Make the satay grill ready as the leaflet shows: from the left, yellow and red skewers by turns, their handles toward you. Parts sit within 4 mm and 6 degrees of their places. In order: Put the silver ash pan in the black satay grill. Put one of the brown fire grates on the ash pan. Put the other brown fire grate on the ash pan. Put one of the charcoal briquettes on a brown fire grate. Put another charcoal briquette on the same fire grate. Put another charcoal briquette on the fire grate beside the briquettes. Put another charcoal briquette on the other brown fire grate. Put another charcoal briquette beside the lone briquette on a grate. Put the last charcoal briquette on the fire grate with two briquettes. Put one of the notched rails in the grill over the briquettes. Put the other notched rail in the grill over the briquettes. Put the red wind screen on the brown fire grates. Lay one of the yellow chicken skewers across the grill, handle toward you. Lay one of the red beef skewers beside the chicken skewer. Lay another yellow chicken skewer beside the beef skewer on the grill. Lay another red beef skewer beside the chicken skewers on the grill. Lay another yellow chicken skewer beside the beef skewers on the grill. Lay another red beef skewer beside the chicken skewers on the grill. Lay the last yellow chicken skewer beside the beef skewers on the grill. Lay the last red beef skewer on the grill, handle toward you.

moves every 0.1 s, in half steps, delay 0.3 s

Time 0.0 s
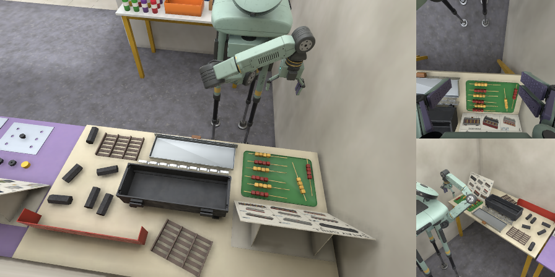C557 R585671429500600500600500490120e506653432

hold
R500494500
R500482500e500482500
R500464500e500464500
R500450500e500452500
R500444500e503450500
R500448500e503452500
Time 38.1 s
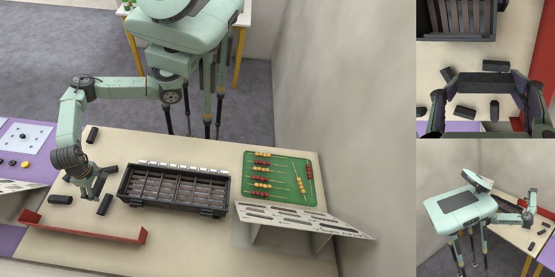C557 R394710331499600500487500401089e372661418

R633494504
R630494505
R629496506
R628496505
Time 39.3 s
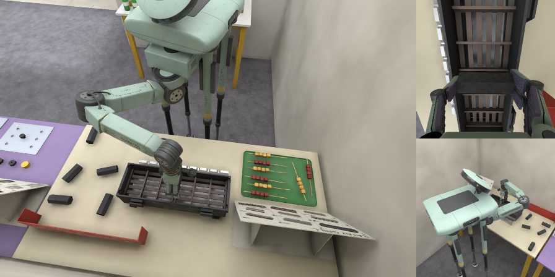C557 R473711334499600501486501401089e397650381

R502540501
R500518500
hold
R500498500
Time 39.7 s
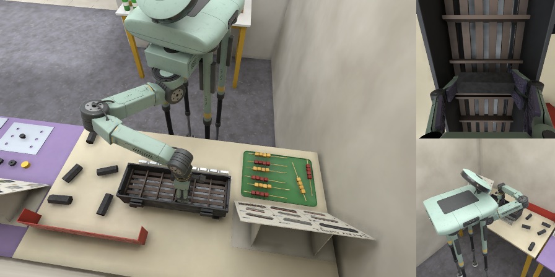C557 R478724334500600501486501401089e399655376

hold
hold
R500500500500500500514
R500500500500500500512
hold
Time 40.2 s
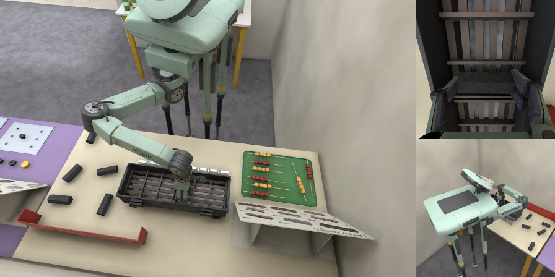C557 R478725334500600500486500401089e398656376

hold
hold
hold
R498496499
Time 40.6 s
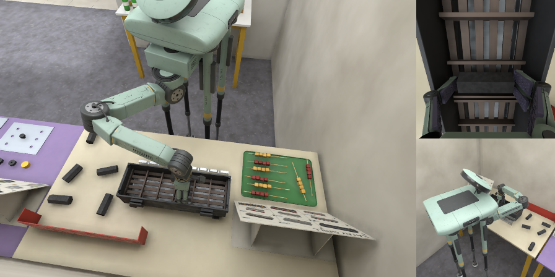C557 R478725334500600500486500401101e398656376

R498478499
R496456499
R481438498
R462430496
R441444492
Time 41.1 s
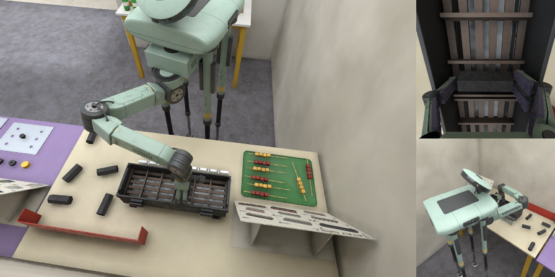C557 R478722334500600500486500401101e398654377

R420464489500502500500
R404486487
R393500485500502500500
R383506485
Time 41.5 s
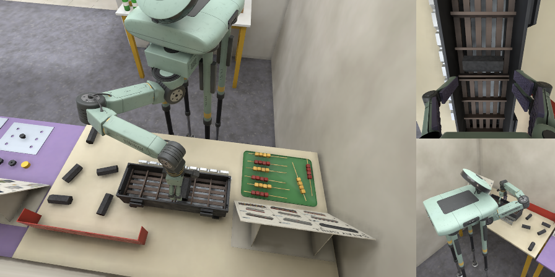C557 R470710333500600500486500401101e395650383

R378506484500504503500
R375506485
R377508483502504501500
R374508483
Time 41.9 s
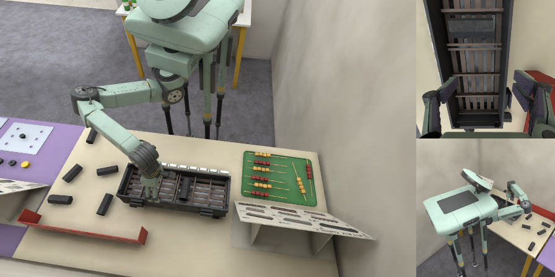C557 R445709330501600500484500401101e382654397

R375506485499502502500
R381506484499502502500
R385510485499504502500
R397524486
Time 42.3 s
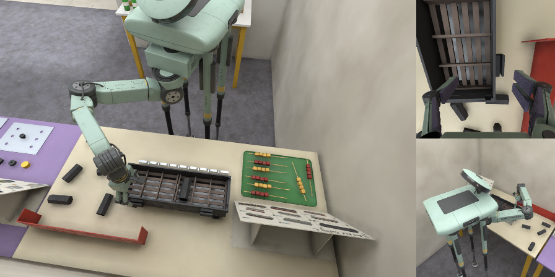C557 R422710327501600501482501402101e378656405

R413538488
R436558491
R459574494
R480568497
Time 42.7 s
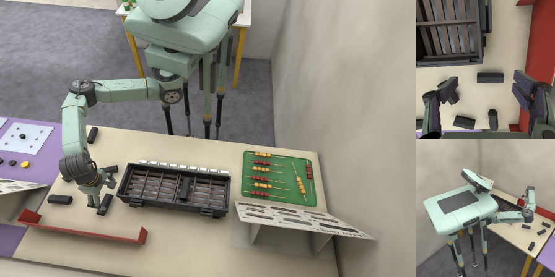C557 R396714323501600500480500402101e374662411

R494552498
R500526500
R500510500500502500500
R500500500
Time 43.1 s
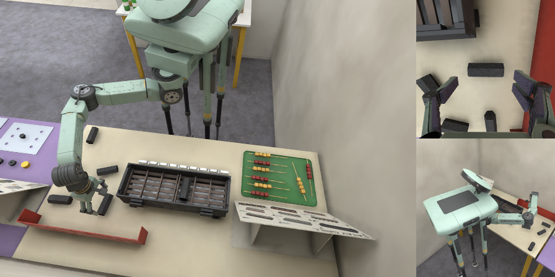C557 R388728322500600500480500402101e372668411

hold
hold
hold
R502514501
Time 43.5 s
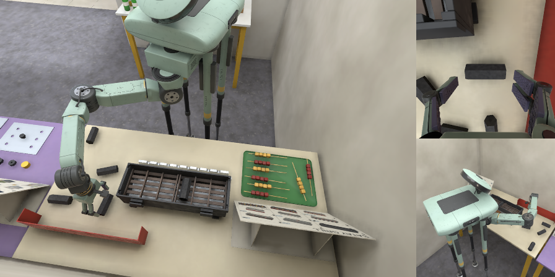C557 R388730322500600500479500402101e372669411

R503528500499498502500
R503542500
R501548498
R500542500
R500530500
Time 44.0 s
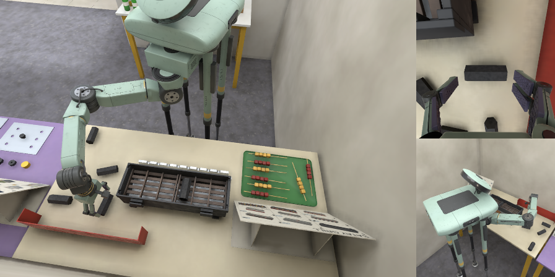C557 R388733322500600500480500402101e372670411

R500514500
R500504500
hold
hold
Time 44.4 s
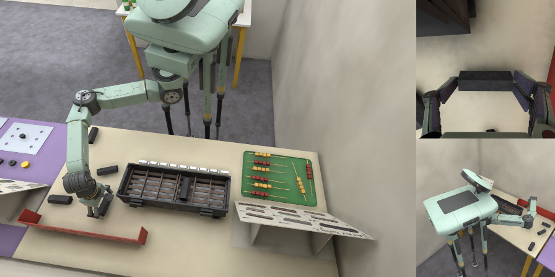C557 R389741322500600500480500402101e372674411

R500500500502500501481
hold
hold
hold
hold
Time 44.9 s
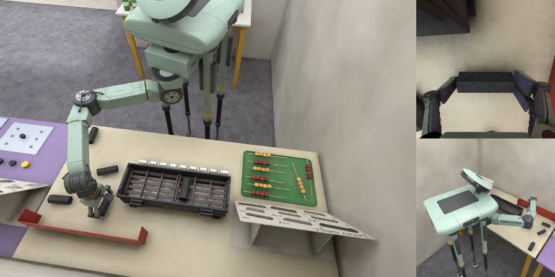C557 R389742322499600500480500402100e372674411

hold
hold
R500500500500500500490
R500488500
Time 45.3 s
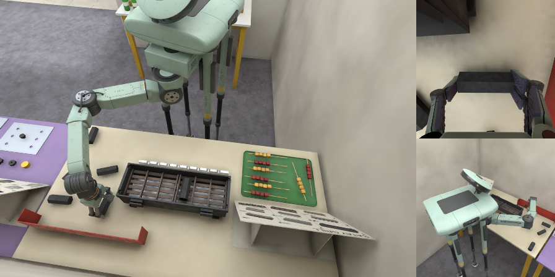C557 R389742322499600500480500402089e372674411

R500466500
R504434501
R512408501e504462501
R526392502
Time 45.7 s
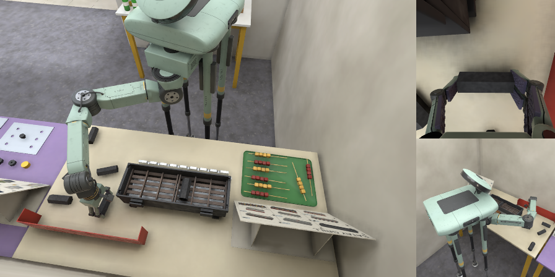C557 R389739322499600500480500402089e372673411

R544390501
R569402503
R590424504501498498500
R606446506
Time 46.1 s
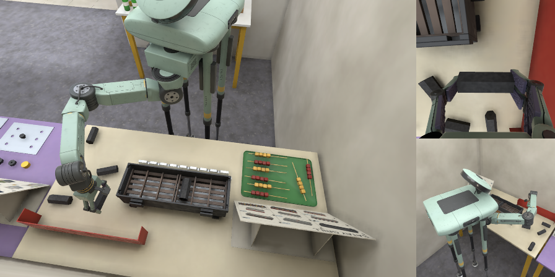C557 R394718323499600500480500402089e374663411

R619466506
R624484507500498500500
R626496507
R626500507501498498500
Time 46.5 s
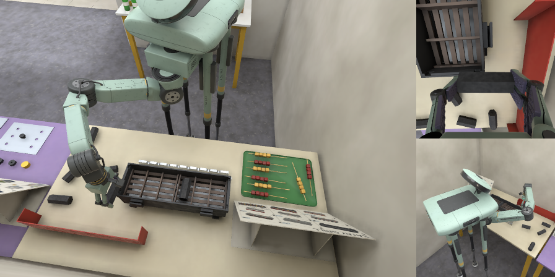C557 R412706324499600500481500402089e377657407

R626500507500498497500
R624502507500498497500
R624502507500498497500
R624502507500496500500
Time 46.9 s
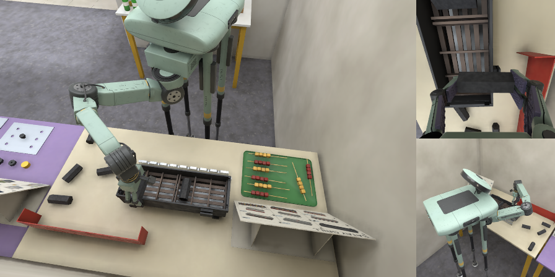C557 R442705325499600500482500402089e385652394

R624500507
R624500507
R624500507500498497500
R625502505e579512434
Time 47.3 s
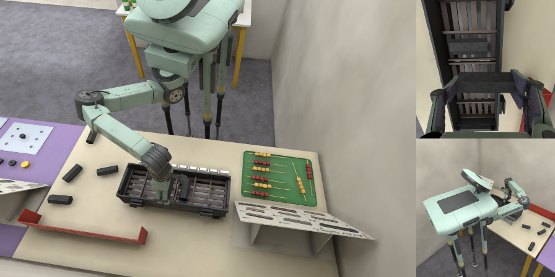C557 R468705327499600500484500401089e397649381

R616504507e577528436
R611514507500498500500e577526443
R599530506
R578552504498498499500
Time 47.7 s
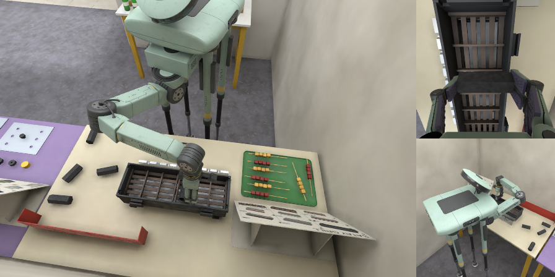C557 R494706328500600500485500401089e413650368

R552572502
R529576502
R512562501
R503540500
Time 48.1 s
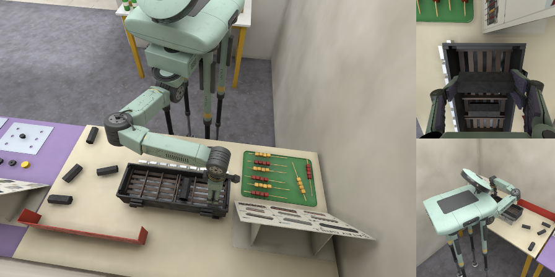C557 R510714329499600500486500401089e424653361

R500516500
hold
hold
R500500500500500500514
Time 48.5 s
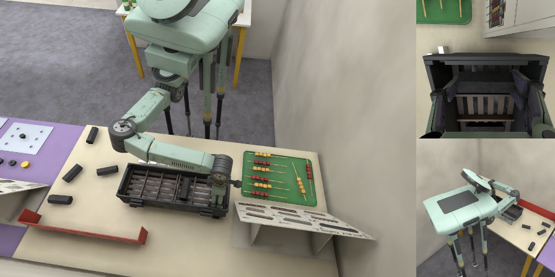C557 R512725329500600500486500401089e427659358

R500500500500500500512
hold
hold
R498496499
R497478500
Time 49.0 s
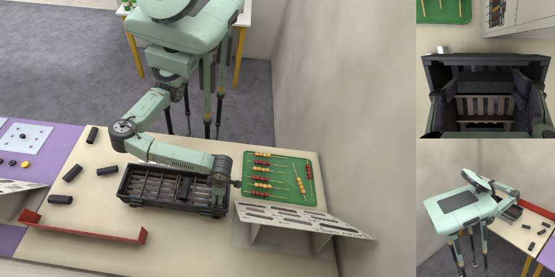C557 R512725329500600500486500401094e427660358

R494454501
R481434505500506500500
R461426511500510500500
R437442517500516500500
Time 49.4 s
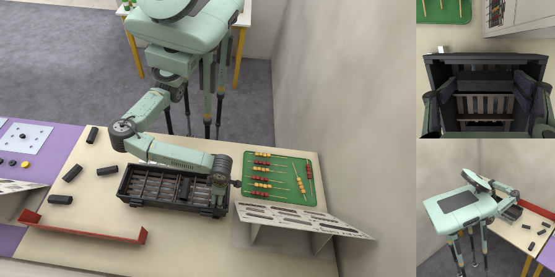C557 R512723329500600500486500401101e427659358

R416466521502522501500
R402488525503526500500
R388498527503530500500
R380504531502532501500
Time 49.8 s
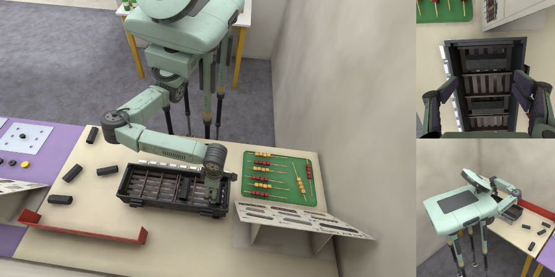C557 R504710331500600499480499402101e420652363

R374506532502532501500
R373506533500532500500
R374506532502534501500
R376506533502534501500
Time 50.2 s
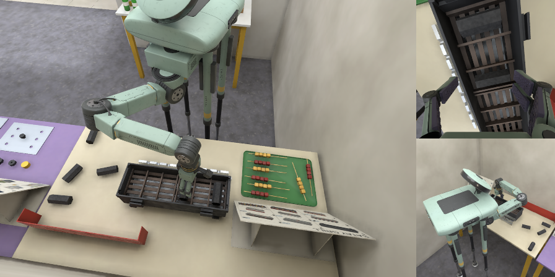C557 R482708337500600500460500408101e401650377

R376504533502534501500
R376504533502532501500
R376506530502532501500
R374506532502532501500
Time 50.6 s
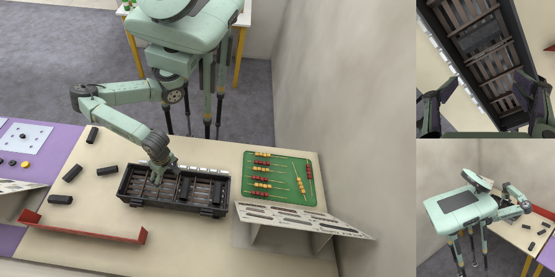C557 R452710345501600499437500423101e380652404

R374504532502532501500
R373504533502534501500e479520600
R374504532502534501500
R377504531499532502500
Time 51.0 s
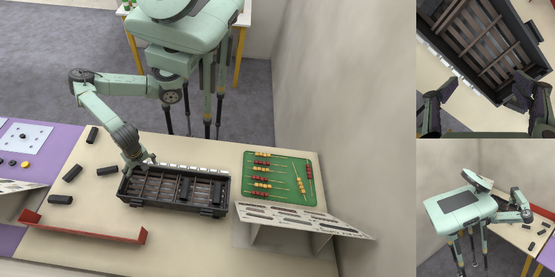C557 R430710351501600500422500437101e373654421

R383508531499530502500
R392520528500528503500
R410534521502524501500
R432558516502518501500
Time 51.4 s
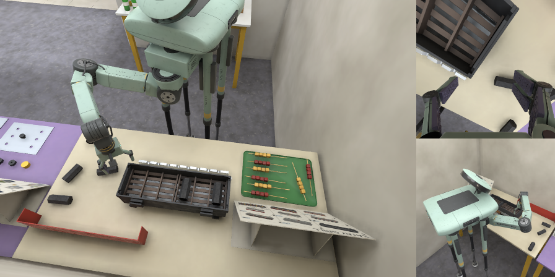C557 R404711358501600500409501458101e370658441

R453576512502512501500
R478572506500506503500
R492554501
R500526500
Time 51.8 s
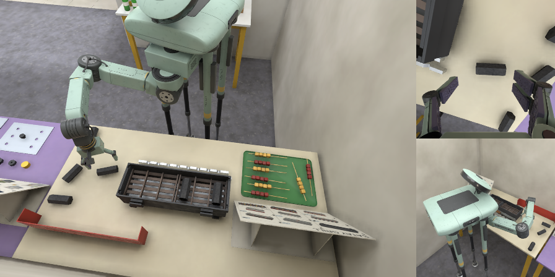C557 R383720363501600500403501475101e369664452

R500510500
hold
hold
R503512500498502499500
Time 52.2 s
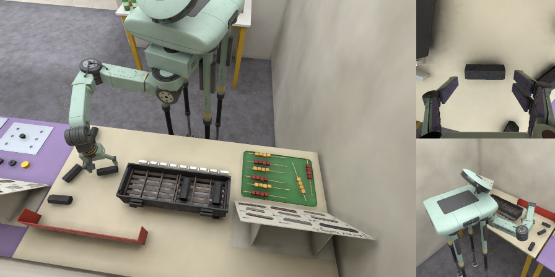C557 R381730364500600500403500477101e369667453

R503528500
R502542501
R502548501
R501542498
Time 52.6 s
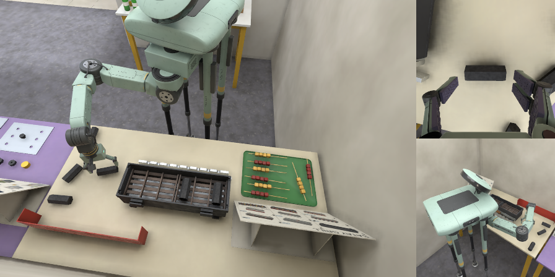C557 R381733363500600500403500478101e368669453

R500530500
R500514500
hold
R500500500
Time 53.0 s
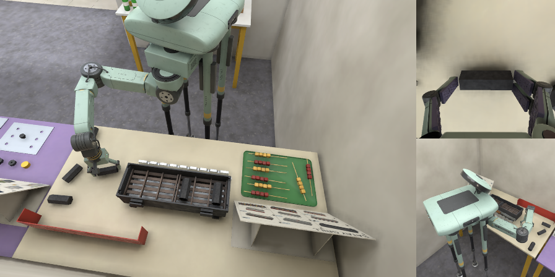C557 R381741363500600500403500478101e368673453

hold
R500500500500500500481
hold
hold
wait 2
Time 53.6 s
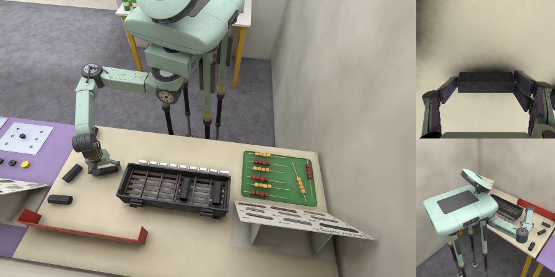C557 R381742364500600500403500478099e368673453

hold
hold
R500500500500500500490
R500496500
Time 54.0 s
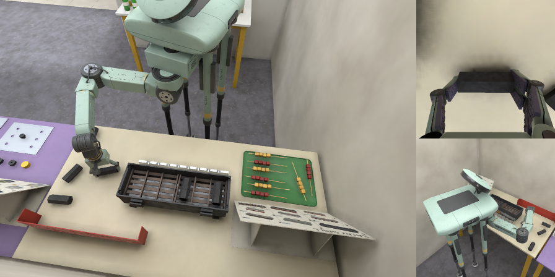C557 R381742364500600500403500478089e368673453

R500476500
R503448500
R510416497500496500500
R522394494500492500500
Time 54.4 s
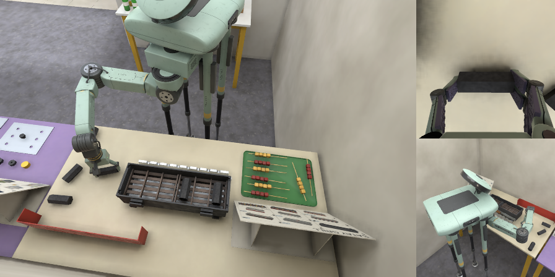C557 R381741364500600500403500478089e368673453

R545390487501486498500e506452476
R569398480501480498500
R592422473501472498500
R608442468500466500500
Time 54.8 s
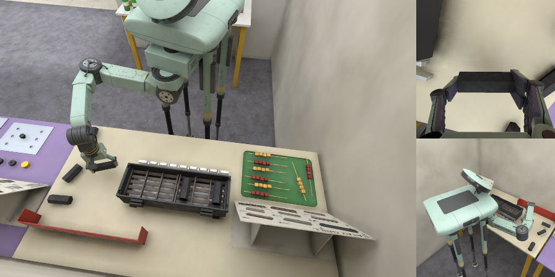C557 R383726363500600499403500475089e369665453

R620464466502462501500
R623480466500462500500
R627488464501462498500
R624488464500464497500
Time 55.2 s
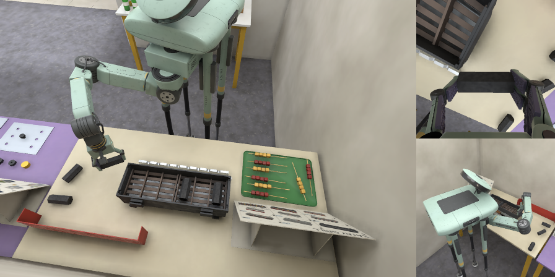C557 R405707357500600500411500454089e371655437

R624488464500462497500
R623488466498462499500
R625488465500462500500
R627488464500462500500
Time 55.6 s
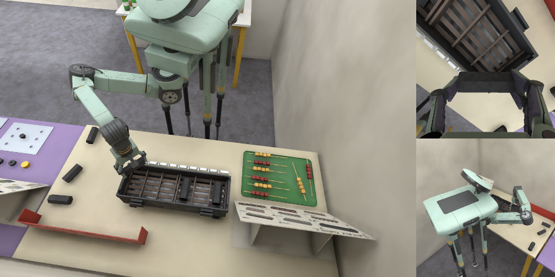C557 R431704349500600500427500431089e375651416

R627488464498462499500
R623488466498464499500
R623494466498462499500
R614506467498464499500
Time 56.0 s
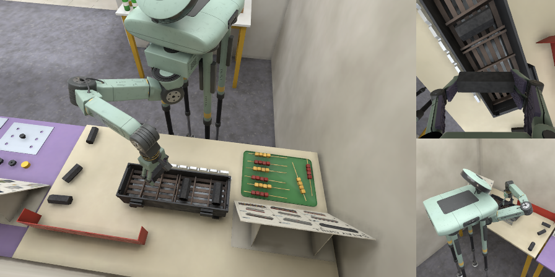C557 R457702342499600501449500414089e388647393

R602530470498468499500
R588558475498474499500
R563584481500482497500
R537596488500488497500
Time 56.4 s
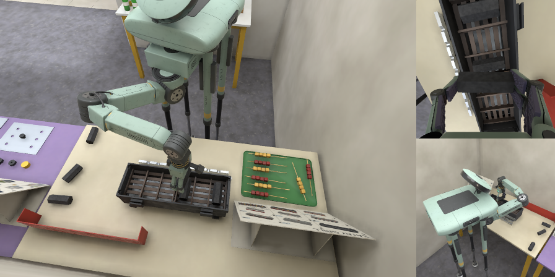C557 R480701335499600501471500404089e401647378

R515582494
R504562498
R498530499
R497510500
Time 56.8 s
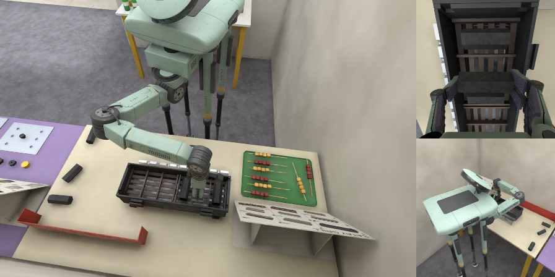C557 R495719331500600501486501401089e412656366

hold
hold
R500500500500500500514
R500500500500500500512
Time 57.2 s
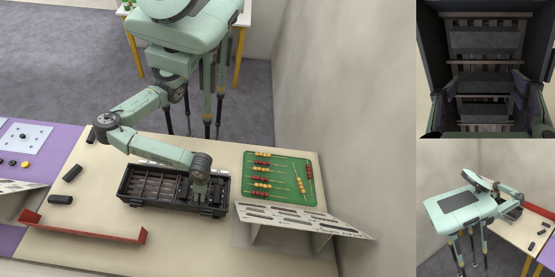C557 R495725331500600500486500401089e412658366

hold
hold
R498496499
R498476499
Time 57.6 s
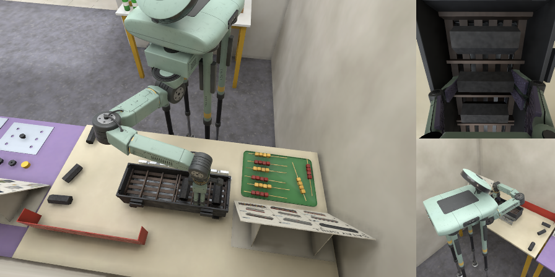C557 R495725331500600500486500401095e411658366

R497452500
R490420503
R482400504
R458394508500502500500
